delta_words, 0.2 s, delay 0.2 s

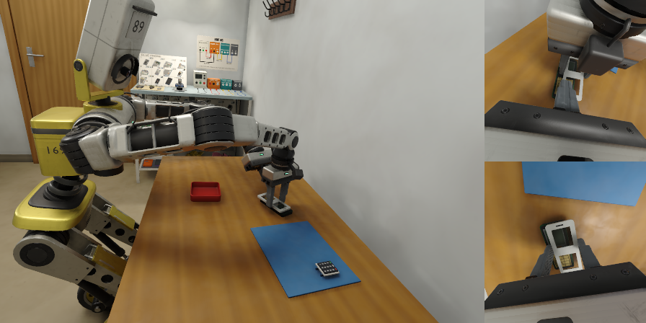R 150 434 746, 1 100 -1, -79 0 -61, 47. L 134 409 801, 44 68 -58, -80 0 -60, 0. Base. Camera 1219, 4 38 92, 100 -9 0

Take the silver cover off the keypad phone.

R left 41 down 11 near 32 tipleft 1 close 10 L left 1 tipaway 0 B500500500
